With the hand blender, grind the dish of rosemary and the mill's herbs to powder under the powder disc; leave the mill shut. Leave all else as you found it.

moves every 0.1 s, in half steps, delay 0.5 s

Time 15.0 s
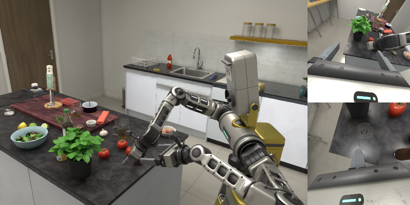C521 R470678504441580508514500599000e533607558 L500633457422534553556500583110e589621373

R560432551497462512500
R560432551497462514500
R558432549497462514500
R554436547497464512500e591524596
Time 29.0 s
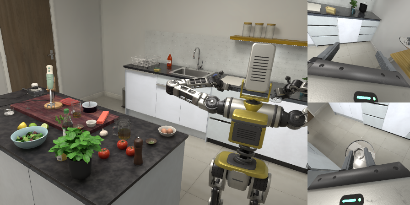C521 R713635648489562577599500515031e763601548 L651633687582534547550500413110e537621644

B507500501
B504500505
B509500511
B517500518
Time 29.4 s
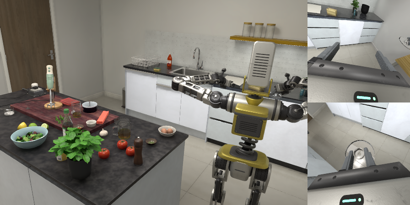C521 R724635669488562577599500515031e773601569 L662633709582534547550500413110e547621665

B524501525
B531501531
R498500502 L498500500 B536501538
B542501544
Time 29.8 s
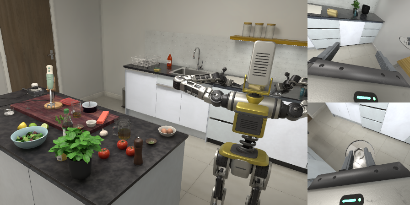C521 R725635674488562577599500516031e776601577 L663632713581534548550500414110e549621669

B547502549
B551503554
R498500502 L498500502 B555503559
B560503563
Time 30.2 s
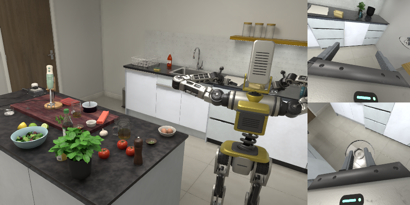C521 R723635688483562576597500522031e780601593 L658633723578534553556500417110e547621670

B563504566
B565504569
R498500500500498500500 B568505572
B570505574
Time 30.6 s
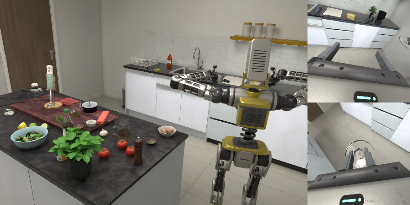C521 R715635717471562573593500537031e786601631 L646633741569534564568500427110e544621673

R498500502 L498502502 B570505574
B570505575
B571505575
B570505574
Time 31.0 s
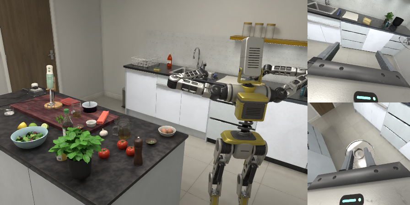C521 R697635753457562565584500555031e784601683 L624633762554534577581500442110e539621675

B569504573
B567504571
B564504568
B561504564
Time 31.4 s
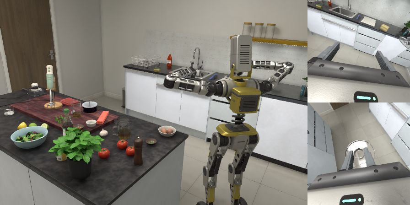C521 R668635789443562553568500573031e769601741 L595633781535534587593500462110e532621676

B557504561
B553503557
B549502552
B544502546
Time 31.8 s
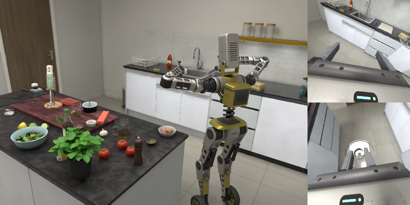C521 R629635819431562537548500588031e735601803 L560633793512534593599500487110e525621675

R502500500 L502500500 B538501541
B533501535
B527501528
R502500500500502500500 B521500521
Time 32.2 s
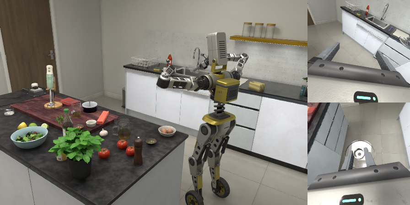C521 R599635833426562525532500595031e711601830 L535633796497534594600500503110e521621674

L502498500 B514500515
R504498498 B507500509
hold
hold
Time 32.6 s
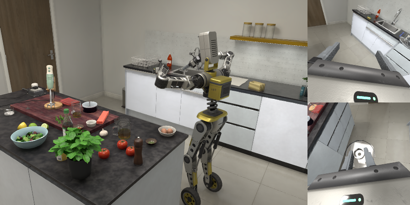C521 R575635840423562515520500598031e686601852 L516633795485534593599500516110e518621673

hold
hold
hold
hold
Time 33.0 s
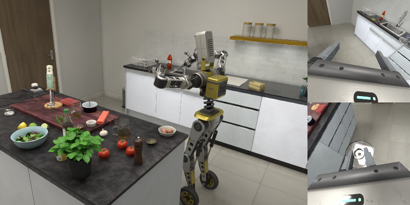C521 R565635842423563512516500599031e676601859 L509633795480534592598500521110e516621672

hold
B506500505
B516500513
B529501524
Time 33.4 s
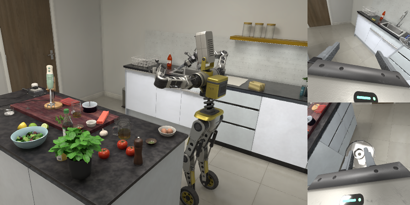C521 R566635842423562512516500599031e676601859 L509633795480534592598500521110e516621672

B541501533
R494502502 B550502540
L498502500 B556502546
B560503549
B562503551
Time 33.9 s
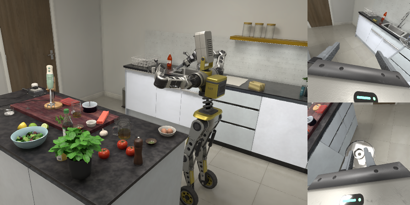C521 R560635843422562510513500599031e672601862 L505632794477534591597500524110e515621672

L498500500 B561503550
B557502547
B551502541
B542502534
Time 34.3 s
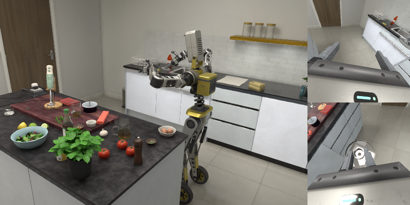C521 R530635849422562500500500600031e641601881 L482633793466534588593500536110e509621673

B531501526
R504498498 B519500517
L504498502 B508500508
R506498500 L504498502 B507500508
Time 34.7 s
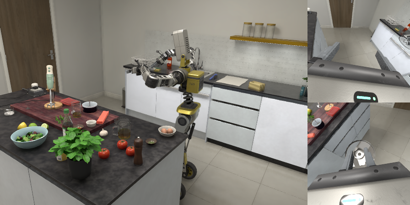C521 R495635850423563488485500599031e600601899 L456633788453534582587500550110e501621674

B517500518
B531501532
R490504501 L492504499 B542502544
B551502554
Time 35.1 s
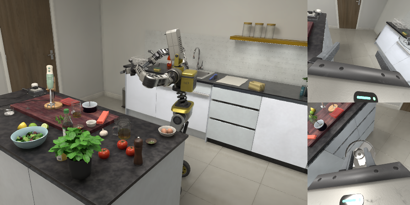C521 R478635849424563483478500598031e576601906 L444633784448534578583500556110e496621673

B558503562
R498500498 B562504566
L496502498 B562504566
B560503564
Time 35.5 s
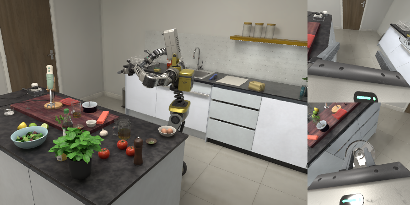C521 R466635846425562478471500596031e562601909 L436632779442534574579500562110e495621672

B556503560
B549503553
R502500500 B539502543
B528501531
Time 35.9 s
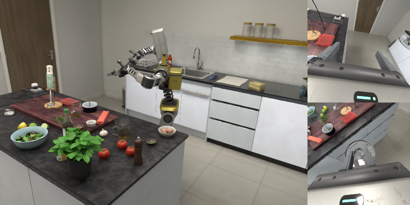C521 R430635832431562464454500589031e515601912 L414633761429534562566500575110e493621668

L504498504 B516500518
R504498504
hold
R504498502
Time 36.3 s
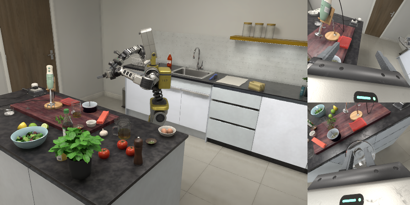C521 R400635814439563452439500579031e467601907 L397633740419534548551500586110e492621663

hold
hold
hold
hold
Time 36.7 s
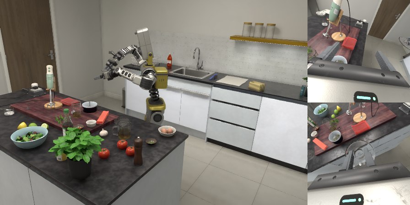C521 R394635808441563449435500576031e452601904 L393633735417534544547500588110e491621661

L515508483498498496500
L531518464497496490500
L551528446495494482500
L566536431494492475497
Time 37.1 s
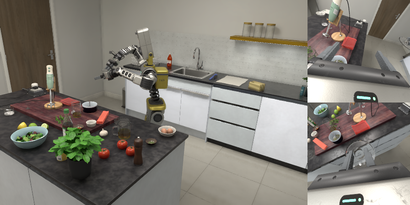C521 R394635809441562449435500576031e453601904 L394633735417534544547500588110e492621661

L577542420494492473500
L583546414492492471500
L585548413492490469500e562586525
L585548411492490469500e554576530
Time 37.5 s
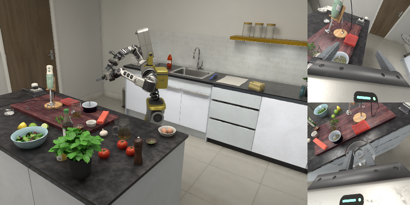C521 R394635809441562449435500576031e453601904 L399635730418539542545499589110e496625660

L585546411492490469500e548560532
L588546409491490467497e546546530
L588546409491490467500e540532527
L588546409492488469500e538526529
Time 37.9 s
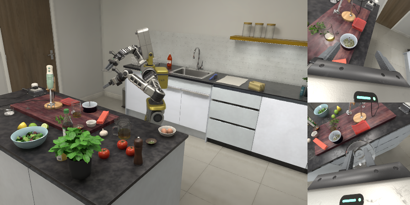C521 R394635809441562449435500576031e453601904 L416645712425557534539495592107e512644662

L588546409492488469500e548502526
L588544409491488467500e564468521
L590544409491490467500e574444522
L588542407490490469496e566434521
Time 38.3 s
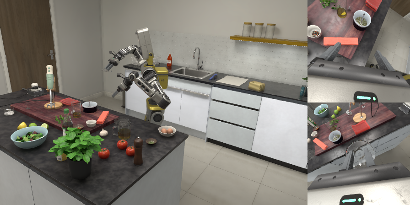C521 R394635809441562449435500576031e453601904 L435655692438574526530493595104e523658669

L586542407490488471500e555432520
L584540404492490471500e535444513
L578538402492492473500e514466503
L570538399492492477500e500480496
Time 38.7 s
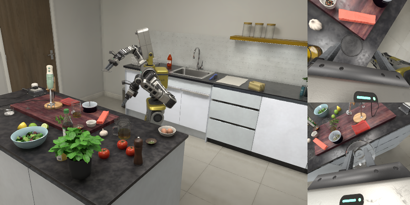C521 R394635809441562449435500576031e453601904 L456666670458589516520492598104e539656677

L567538395494492479500e491484489
L563536393493492481500e480484480
L561536391493494481500e474480476
L559536392493494481500e466480471
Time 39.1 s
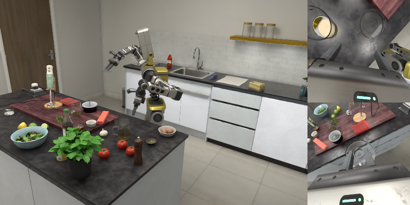C521 R394635809441562449435500576031e453601904 L473674652474596509513494599100e546646679

L555538396493494483500e458486469
L550540406495494486500e452490468
L540544423495496488500e454496472
L527546444495498492500
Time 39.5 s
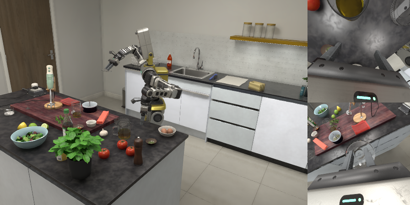C521 R394635809441562449435500576031e453601904 L487682629488599504506496600100e545642677

L513540467
L503530482
L499516492
L498506498
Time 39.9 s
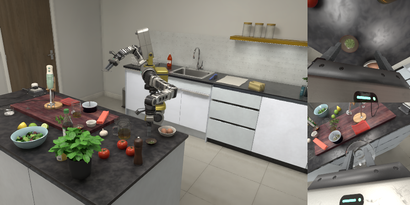C521 R394635809441562449435500576031e453602904 L499690608500600502502498600100e536638671

hold
hold
L496508500500500498500
L496516500500500498494
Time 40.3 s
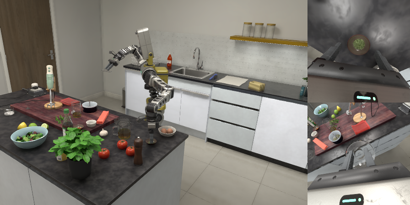C521 R394635809441562449435500576031e453601904 L502698601502600500501500600100e530639668

L496522500
L496526500
L496524500
L500518500500498500460
L500508500500498500460
